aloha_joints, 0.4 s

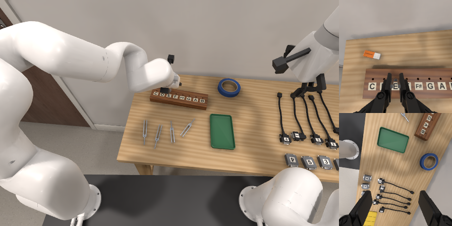R joints 48 -49 -36 127 -23 92 -81, 362 -371 1096, 5 8 -100, 98 19 7, 89. L joints 17 12 18 125 -58 19 73, 535 6 900, 56 -11 -82, -20 -98 0, 15. Camera -31 1 1495, 56 1 -83, 1 -100 0
[0.294, 0.201, 0.312, 2.189, -1.006, 0.332, 1.278, 0.17, 0.838, -0.863, -0.628, 2.208, -0.408, 1.601, -1.417, 1.00]

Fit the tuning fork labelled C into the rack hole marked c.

[0.295, 0.203, 0.310, 2.188, -1.009, 0.331, 1.281, 0.44, 0.838, -0.863, -0.628, 2.208, -0.408, 1.601, -1.417, 1.00]
